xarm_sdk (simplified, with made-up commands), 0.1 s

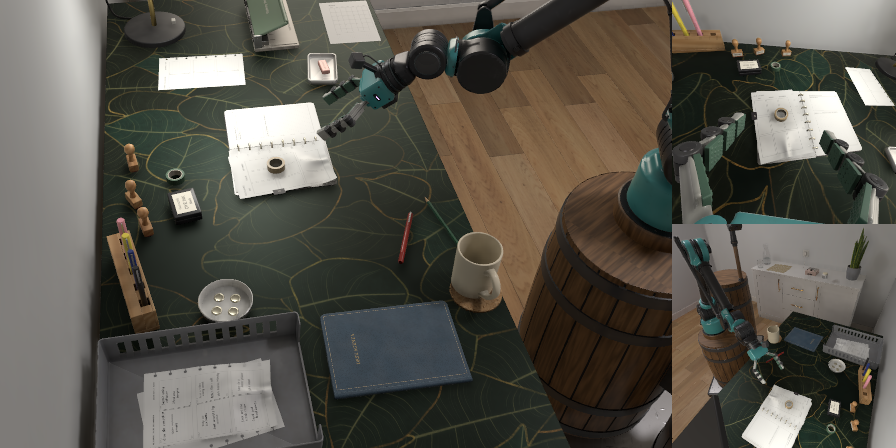R 766 434 162, 55 52 -65, 69 -72 0, 105. Camera -154 1241 1109, 51 -47 -72, -66 -75 3
arm.set_servo_cartesian([766.2, 433.9, 161.7, 179.9, -49.4, 43.8])
arm.set_gripper_position(771)

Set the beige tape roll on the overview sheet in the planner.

finish()
